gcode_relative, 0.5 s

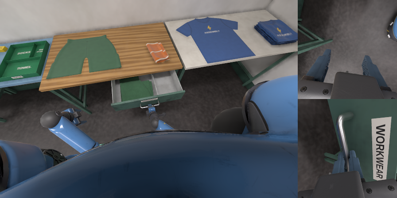R 417 -91 46, 80 0 -61, 61 0 80, 12. L 368 382 222, 32 0 -95, -90 -31 -31, 70. Base. Camera 93 -13 894, 42 -9 -90, -20 -98 0

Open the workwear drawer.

T1 G91 G1 X-12.3 Y-0.1 Z0.0 A0.0 B0.0 C0.0 S0.0
